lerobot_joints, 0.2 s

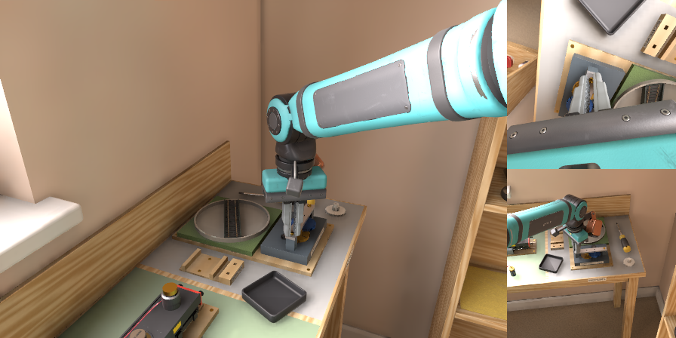R joints 42 3 109 0 67 18, 509 -406 74, 0 0 -100, 87 49 0, 8. Camera 338 214 494, 34 -84 -42, -93 -37 -1
{"j1.pos": 42.3, "j2.pos": 3.3, "j3.pos": 109.3, "j4.pos": 0.2, "j5.pos": 67.4, "j6.pos": 18.0, "grip.pos": 7}

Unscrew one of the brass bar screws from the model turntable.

{"j1.pos": 42.3, "j2.pos": 3.0, "j3.pos": 109.6, "j4.pos": 0.2, "j5.pos": 66.9, "j6.pos": -17.0, "grip.pos": 0}
